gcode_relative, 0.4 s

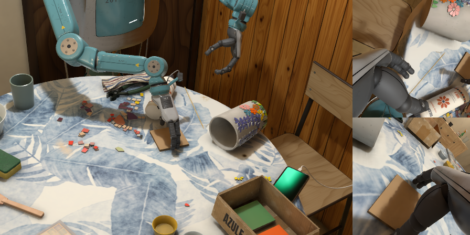R 644 -96 769, 2 0 -100, 98 -22 2, 96, tips 15 -17 120, 21 111 122, 4 111 123. L 514 164 898, -12 -89 -45, -45 -35 82, 62, tips 15 -9 124, 21 -85 125, 4 -86 125. Camera 1779 -902 1904, -64 47 -61, 55 83 7

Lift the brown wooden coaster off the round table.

T1 G91 G1 X0.2 Y-0.4 Z-9.3
T2 G91 G1 X0.0 Y0.0 Z0.0 A0.0 B0.0 C0.0 S62.5
